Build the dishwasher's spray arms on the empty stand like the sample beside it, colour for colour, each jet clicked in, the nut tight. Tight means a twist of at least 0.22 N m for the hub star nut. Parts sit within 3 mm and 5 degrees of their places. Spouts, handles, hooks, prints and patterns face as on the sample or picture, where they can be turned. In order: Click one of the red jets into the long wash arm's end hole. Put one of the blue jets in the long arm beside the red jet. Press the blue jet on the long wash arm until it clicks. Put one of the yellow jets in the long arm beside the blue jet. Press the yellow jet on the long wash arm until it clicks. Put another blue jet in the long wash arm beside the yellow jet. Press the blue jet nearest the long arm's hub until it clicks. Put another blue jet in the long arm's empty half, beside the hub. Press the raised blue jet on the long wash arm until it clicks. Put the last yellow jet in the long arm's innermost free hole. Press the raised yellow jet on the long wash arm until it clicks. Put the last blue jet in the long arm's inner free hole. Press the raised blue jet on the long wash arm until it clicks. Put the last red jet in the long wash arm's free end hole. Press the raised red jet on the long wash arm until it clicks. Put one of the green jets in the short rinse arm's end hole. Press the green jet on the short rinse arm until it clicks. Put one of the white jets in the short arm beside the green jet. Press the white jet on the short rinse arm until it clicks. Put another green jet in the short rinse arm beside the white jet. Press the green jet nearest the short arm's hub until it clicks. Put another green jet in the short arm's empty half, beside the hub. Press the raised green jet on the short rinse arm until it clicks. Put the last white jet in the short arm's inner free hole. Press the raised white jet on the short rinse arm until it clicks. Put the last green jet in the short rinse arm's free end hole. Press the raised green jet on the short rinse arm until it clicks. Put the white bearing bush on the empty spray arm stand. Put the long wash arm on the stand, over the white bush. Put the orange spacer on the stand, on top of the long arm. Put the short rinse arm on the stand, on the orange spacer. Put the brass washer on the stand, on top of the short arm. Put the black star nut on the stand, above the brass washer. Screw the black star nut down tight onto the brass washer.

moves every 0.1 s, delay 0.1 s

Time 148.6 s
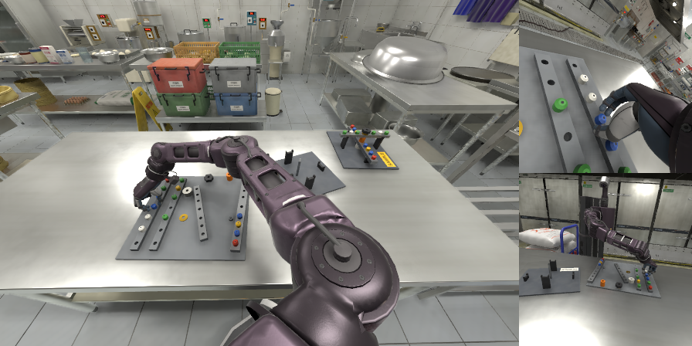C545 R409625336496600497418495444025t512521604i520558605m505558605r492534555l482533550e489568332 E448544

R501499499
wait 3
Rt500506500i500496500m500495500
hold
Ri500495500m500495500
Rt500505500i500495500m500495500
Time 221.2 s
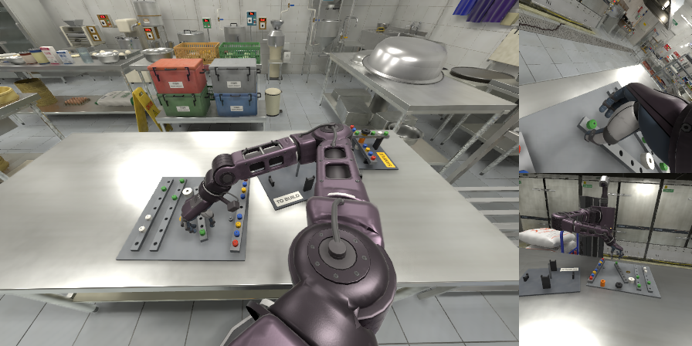C545 R457615312496600498409496459037t520504605i518555606m504554604r492532551l482532546e543562336 E448544

Rt508491498i500491496m500491495
Rt508494498i499491496m500492495
Rt509498498i499491496m501492495
Rt509499498i499492495m501493494
Rt509500498i499492495m500493494
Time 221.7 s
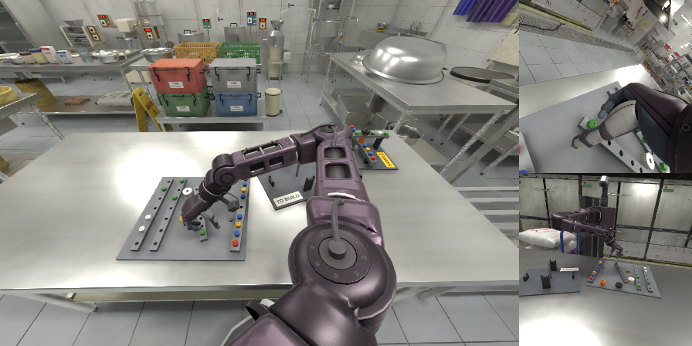C545 R457616312496600498409496459034t533493603i518540599m504540596r492532549l482532546e543562336 E448544

Rt509500498i499492495m500493494
Rt509500497i499493494m500494493
Rt509501497m500494493
R500501499t521503490i499496493m500491485
R500503499499500503500i500497493m500493486
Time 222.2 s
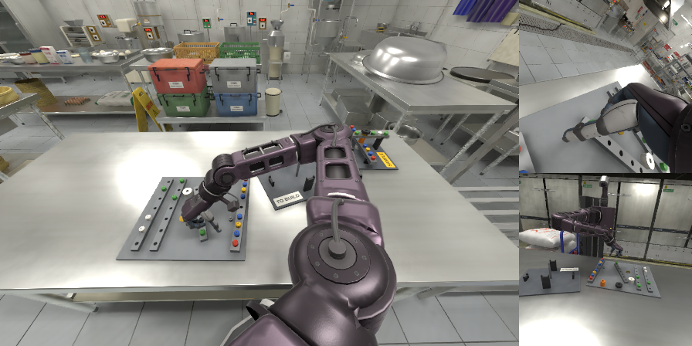C545 R457616311496600498409496459023t547493599i516529591m504530586r492532549l482532546e543562336 E448544

R500505498498500505500t518503490i500498494m500496488
R500507498498500506500t517504488i500498494m500500492
R501507497498500506500t516505488i500499494m500501493
R501508497497500506500t515505487i500499494m500502494
R500508497497500506500t513506486i500500494m500503494
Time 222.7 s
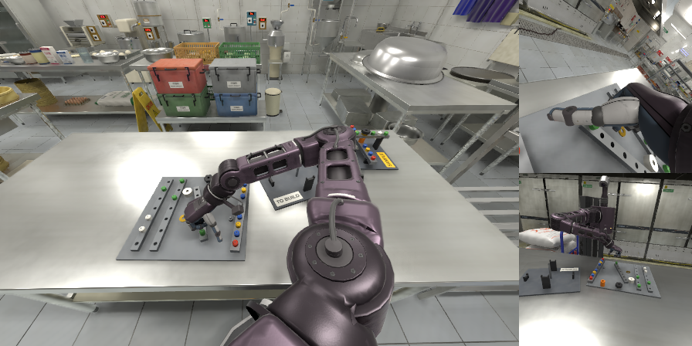C545 R457618311488599495410487459013t576499583i516525581m504524568r492532549l482532546e546563335 E448544

R500508498497500507500t513507484i500500494m500503494
R500508498497500507500t512508483i500501494m500503495
R501508498497500506500t510508483i500501494m500504495
R501507498498500506500t508509481i500501494m500504495
R500506497498500506500t507510479i500502494m500504495
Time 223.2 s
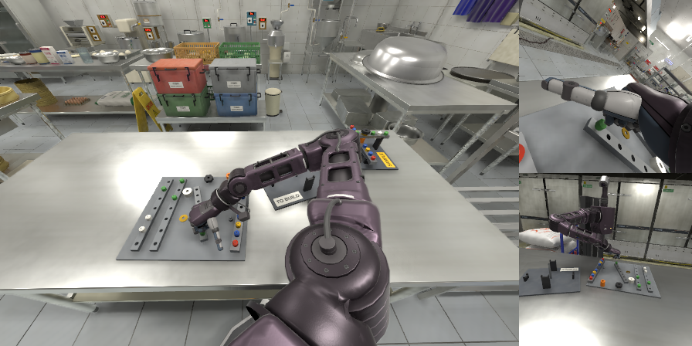C545 R457623310477597489412474460005t596509559i516525571m504529559r492532549l482532546e549564334 E448544

R500506498498500505500t505508483i500502494m500504496
Ri500502495
Ri500503495
Ri501503495
Ri501503495
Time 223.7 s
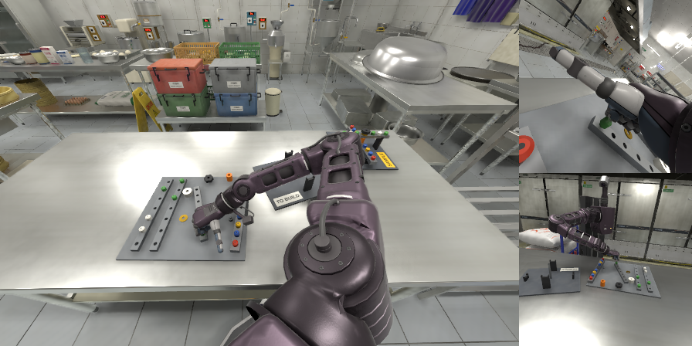C545 R457625309470594487414467461000t603520537i516528562m504534553r492532549l482532546e550566333 E448544

Ri501504495
Ri500504496
R499502499i500501499l501501500
R500507500i500501499
R501510500i500501499
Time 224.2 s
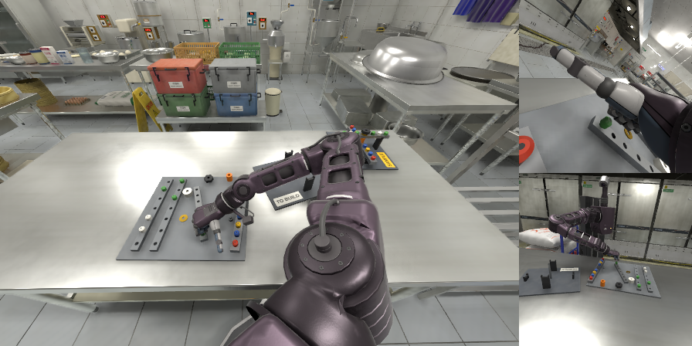C545 R457625310470595486414467461001t603520536i517534555m504534553r492532549l483532546e550566333 E448544

R501509499i500501499l501500500
R499506499i500501499l502500500
R498505498
R499507498r499500500e495499502
R500510498m501499501l501501500e498501501
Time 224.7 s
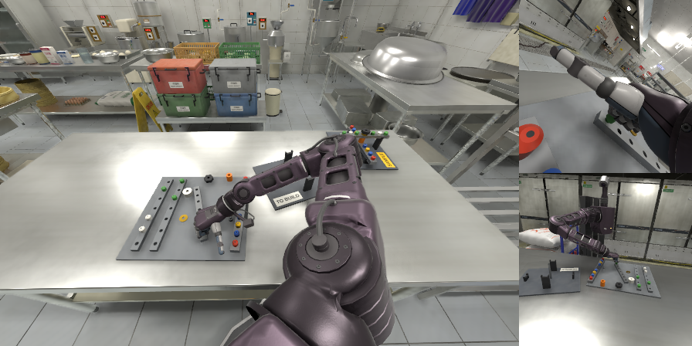C544 R457629310470594487414467461002t603520536i517535554m504534553r493532549l484532546e549568334 E448544

R501512499e498504500
R501513499m501499502
Rm500499502
R500509500m499499502
hold
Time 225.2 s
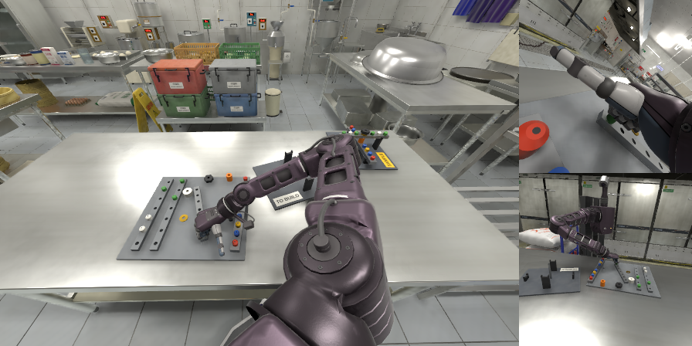C544 R457630310469594487414466460002t603520536i517535554m505535553r492533549l484533546e548568334 E448544

hold
Rm499499501
R499505499
R498497499m499498500
R498486498m500498500
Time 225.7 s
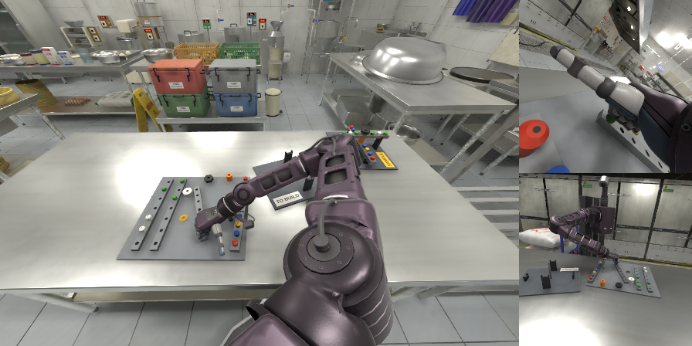C544 R457630310470594487414467461002t603520536i517535554m504534553r492533549l484533546e548567334 E448544

R498474498m501499500
R500475498m501500500
R500486498m501501500
Rm500501500
hold
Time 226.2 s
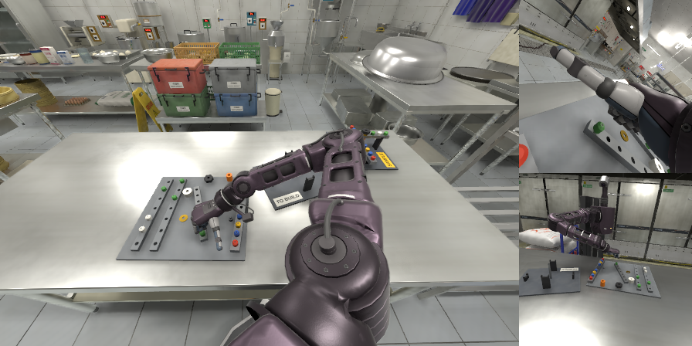C544 R457621310470595487414468461001t603520536i517535554m505533553r492533549l484533546e550564334 E448544

hold
R499500498
R499501498
R500509498
R502517499
R502517499
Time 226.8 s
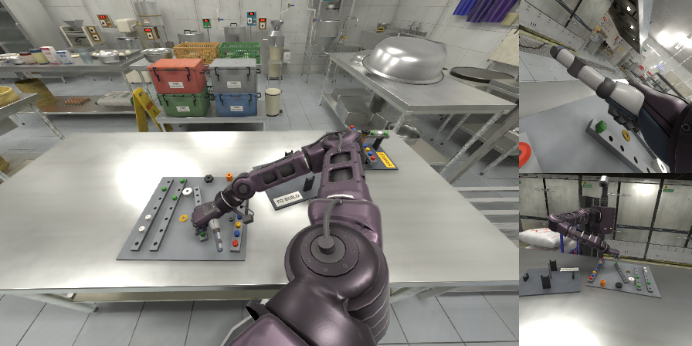C545 R457624309470595486414467461002t603520536i517535554m504534553r492533549l484533546e550564334 E448544

R500513499
R499510498
R499507499
R499506499
R499505499
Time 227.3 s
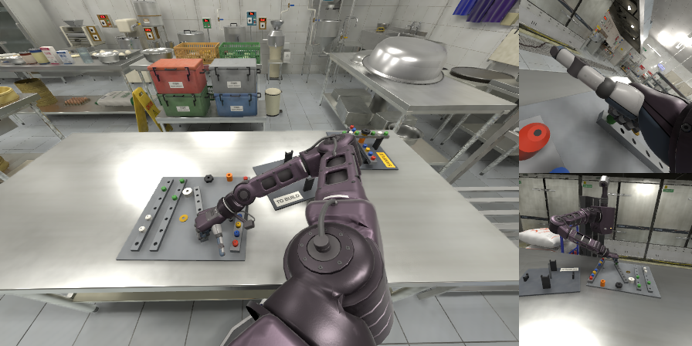C545 R458630309470595486414467461002t603520536i517535554m504534553r492533549l484533546e549567334 E448544

R499506499m500500501
R499508499m500500502
R499510499
R500511499
R500512499m501500503
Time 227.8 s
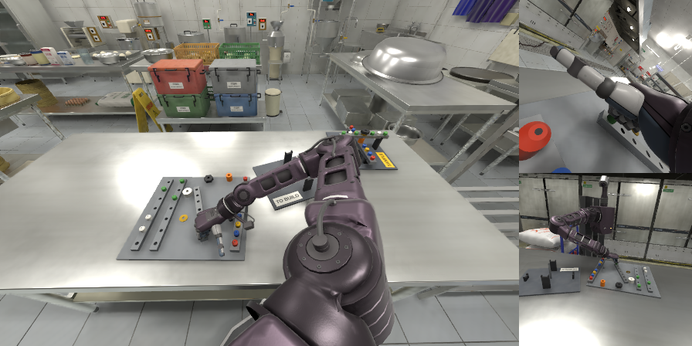C544 R457630310469594487414466461002t603520536i517535554m504534552r492533549l484533546e548568334 E448544

hold
hold
R498502499m500500503
R498492498m499500502
R497480498m499499502
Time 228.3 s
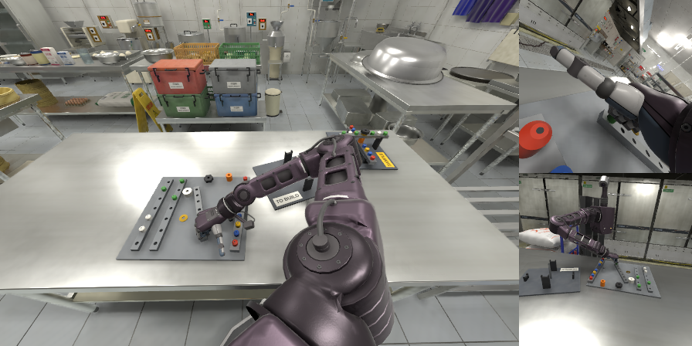C544 R457630309470594487414467461002t603520536i517535554m505535554r492533549l484533546e548568334 E448544

R498472498m499499500
R500479498m500499499
R500492498
hold
hold
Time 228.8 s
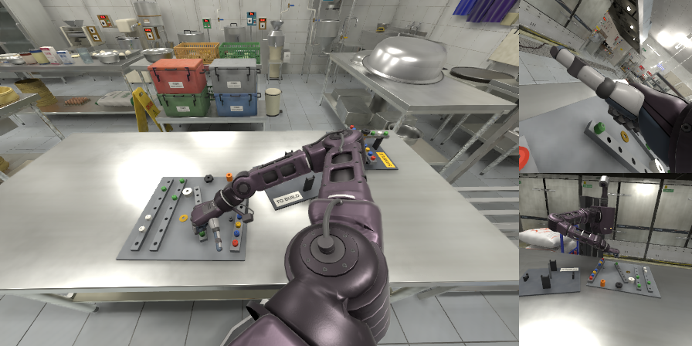C545 R457621309470595487414467461002t603520536i517535553m504534554r492533549l484533546e551564333 E448544

hold
hold
R500509499
R501517500
R500518500
R500514499
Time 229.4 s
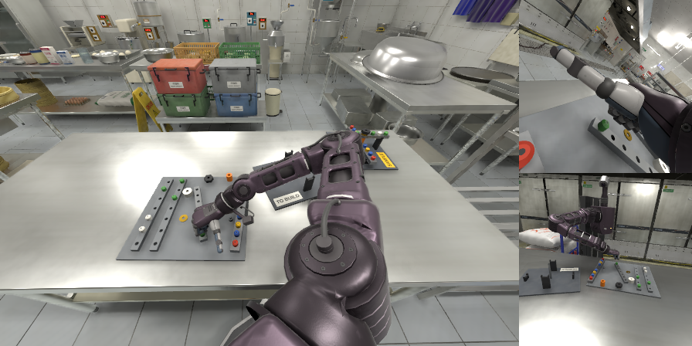C545 R457625309470595486414467461002t603520536i517535553m504534554r492533549l484533546e550565333 E448544

R499510498
R500507499
R499505499
R498505498
R499507498e495499502
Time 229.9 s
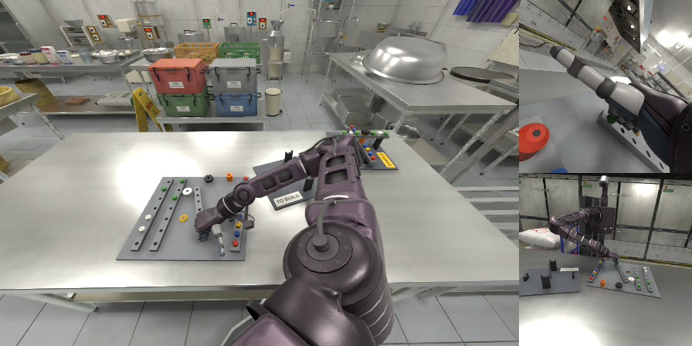C545 R457630309470594486414467461002t603520536i517535553m504534553r492533549l484533546e549568334 E448544

R499509499e497502501
R500511499m500500501e497505500
R500513499
hold
R500513499
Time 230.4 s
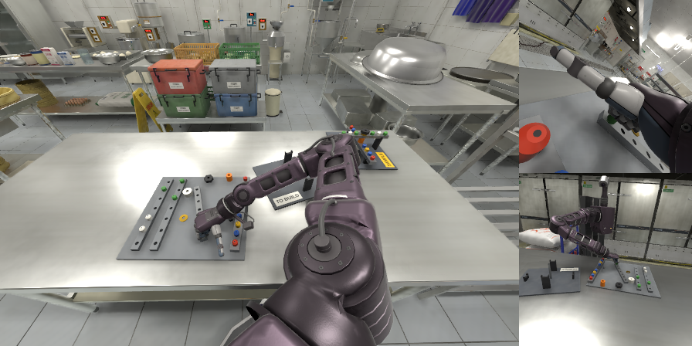C544 R456630310469594487415466461002t603520536i517535553m504535552r492533549l484533546e547568335 E448544

hold
hold
R499503499
R498492498
R497480498
R499471498
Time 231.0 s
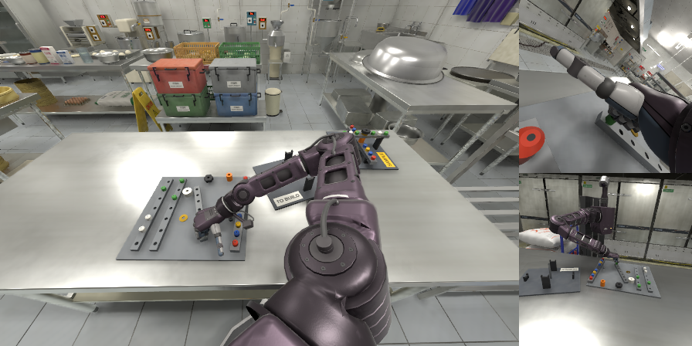C545 R457628309470594487414467461002t603520536i517535554m504534553r492533549l484533546e548566334 E448544

R500479498
hold
hold
hold
hold
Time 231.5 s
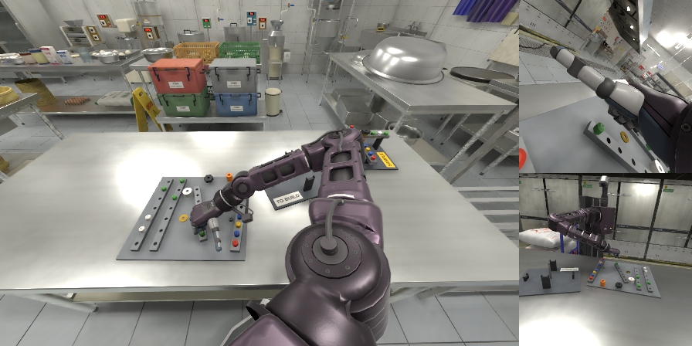C545 R457621309470595487414467461002t603520536i517535554m504534553r492533549l484533546e550563334 E448544

hold
R499500497
hold
hold
hold
R497493500t491488525i500495521m500500527r499501506l498500504
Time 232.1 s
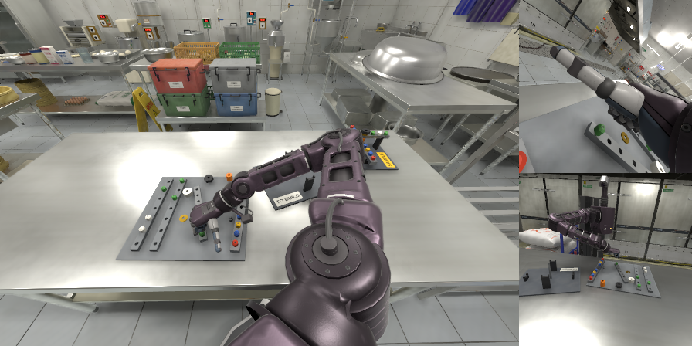C545 R457621308470595486414467461002t603520536i517535554m504534553r492533549l484533546e550564334 E448544

R491488500501501499500t473481547i501509544m501524552
R478492501502501496500t449480556i503526548
R464498503503500494500t429490545
R453501505503500493500t433499524e449503513
R448502505503500492500i501505502
